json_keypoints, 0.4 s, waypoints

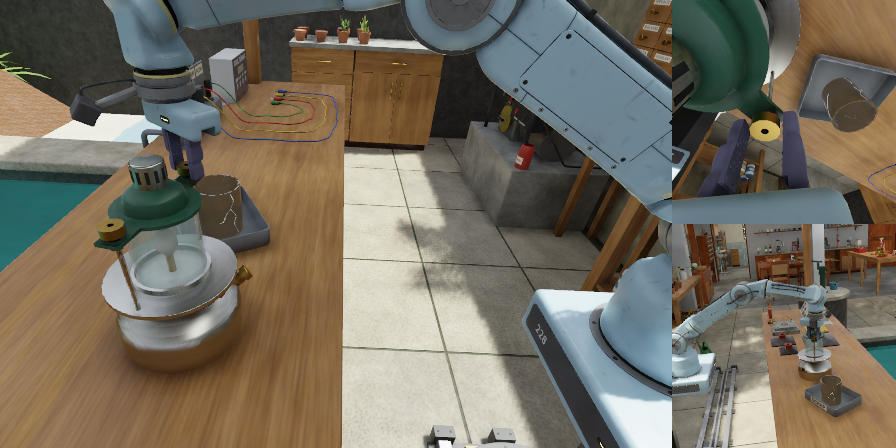R 719 -137 235, 1 -1 -100, 80 -60 1, 33. Base. Camera 504 343 460, -1 -84 -55, -100 -2 5
{"arm": {"points": [718.4, -135.5, 355.2, 698.1, -120.8, 234.9, 740.8, -152.4, 235.5]}, "base": [0.0, 0.0, 0.000]}

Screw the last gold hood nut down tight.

{"arm": {"points": [721.5, -123.6, 355.1, 696.0, -130.5, 235.1, 747.7, -118.1, 235.2]}, "base": [0.0, 0.1, 0.000]}
